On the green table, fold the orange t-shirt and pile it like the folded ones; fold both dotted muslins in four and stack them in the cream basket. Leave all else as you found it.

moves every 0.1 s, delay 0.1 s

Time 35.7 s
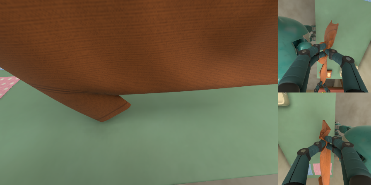C548 R546456279500600500508500400000t500495646i512508646m488509647e614419259 L471439274500600500493500600000t500508645i512497647m488497646e402403258 E500549

hold
hold
R500500498 L500500498
R501500495 L500500495
R501501492 L501499492
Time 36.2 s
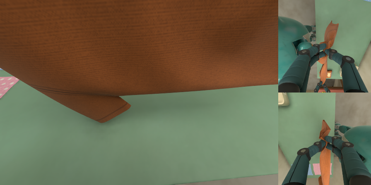C548 R546457279500600500508500400000t500495646i512508646m488509647e614419258 L471439273500600500493500600000t500508645i512497647m488497646e402403258 E500549

R501501490 L501499490
R501501490 L500500490
R500501490 L500500490
R500500490 L501500490
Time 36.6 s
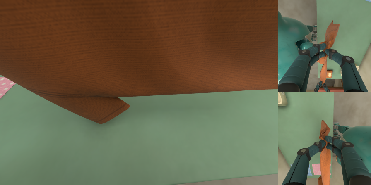C548 R546457275500600500507500400000t500495646i512508646m488509647e616419257 L471439269500600500493500600000t500508645i512497647m488497646e401402257 E500549

R501500490 L501500490
R501501490 L501500490e498496493
R500501490 L500500490
R500501492 L500500492
